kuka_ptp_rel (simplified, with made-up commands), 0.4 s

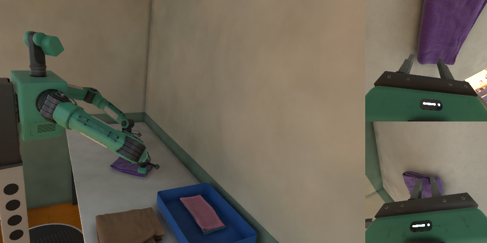R joints 64 55 -104 101 -135 23 120, 586 -236 35, 47 42 -78, -58 -52 -63, 22. L joints 73 18 -102 84 90 -67 15, 541 0 63, -19 -17 -97, -73 -63 25, 64. Torso joints 744. Base. Camera -205 -1481 889, 61 73 -32, 79 -61 11

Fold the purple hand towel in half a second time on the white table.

R: PTP_REL {A1 4.76, A2 -2.00, A3 -4.40, A4 -0.77, A5 6.02, A6 3.30, A7 -2.17}
L: PTP_REL {A1 0.02, A2 -0.01, A3 0.00, A4 0.05, A5 -0.02, A6 -0.01, A7 0.06}
